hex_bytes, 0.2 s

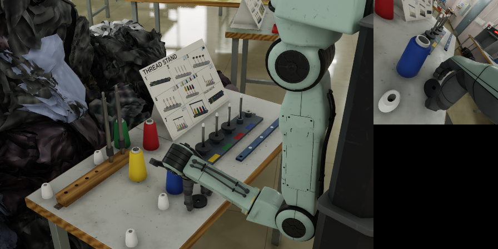R 26 916 1085, 0 100 0, 58 0 81, 71, tips 19 11 149, 31 101 150, 8 101 150, -13 48 80. Camera 1695, -1 51 86, 100 1 0

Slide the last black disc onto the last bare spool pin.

803800816800800800621800800800800800800800800800800800800
